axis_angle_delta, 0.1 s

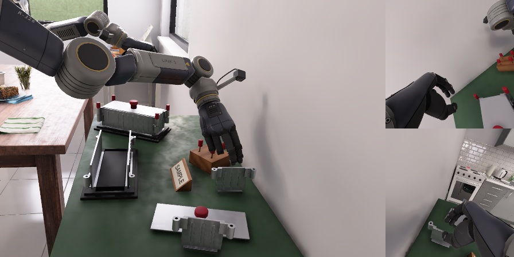R 674 -175 104, 36 -19 -92, -12 -98 15, 21, tips 15 29 125, 23 65 126, 6 64 125, -10 40 66, -22 39 59. L 508 271 204, 39 -5 -92, -92 11 -39, 20, tips 15 -29 125, 24 -64 126, 7 -64 126, -10 -40 66, -21 -39 60. Base. Camera 421 -765 426, 22 90 -38, 98 -20 8

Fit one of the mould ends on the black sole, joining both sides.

right position: 0.0 0.0 -0.4; gripper: 2.1; thumb: 0.0 -0.1 0.0; index: 0.0 0.0 0.0; middle: 0.0 0.0 0.0; ring: 0.0 0.0 0.0; little: 0.1 0.0 0.0
left position: 0.0 0.0 0.0; gripper: 2.0; thumb: 0.0 0.0 0.0; index: 0.0 0.0 0.0; middle: 0.0 0.0 0.0; ring: 0.0 0.0 0.0; little: 0.0 0.0 0.0
base: 0.0 0.0 0.0
